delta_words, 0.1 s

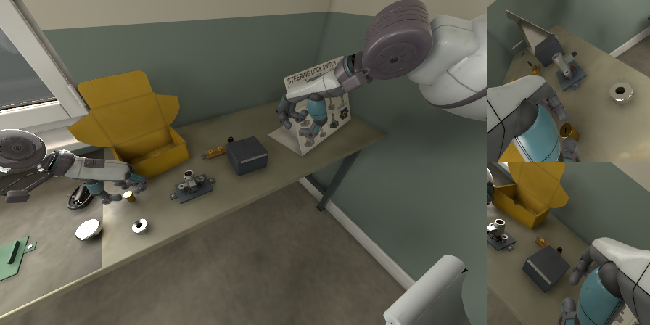R 144 282 402, 0 100 0, -66 -1 75, 13, tips 24 35 133, 26 82 135, 9 54 92. L -359 459 311, 4 100 2, -89 4 -46, 18, tips 24 -31 133, 25 -85 135, 9 -55 93. Base. Camera 483, 0 71 70, 100 0 0

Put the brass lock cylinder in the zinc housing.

R right 0t500499500i500500500m500500500 L right 0 close 3t500497500i500503500m500500500 B500500500
